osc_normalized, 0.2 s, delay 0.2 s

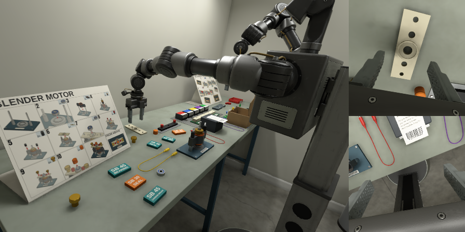R 375 -93 290, 0 0 -100, 0 -100 0, 110. L 683 322 66, 0 -1 -100, 13 -99 1, 68. Base. Camera -152 878 447, 66 -68 -32, -68 -72 11

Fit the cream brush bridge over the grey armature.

[0.000, 0.000, 0.000, 0.000, 0.000, 0.000, -1.00, -0.002, -0.006, -0.096, 0.000, 0.000, 0.000, -0.24, 0.000, 0.000, 0.000]
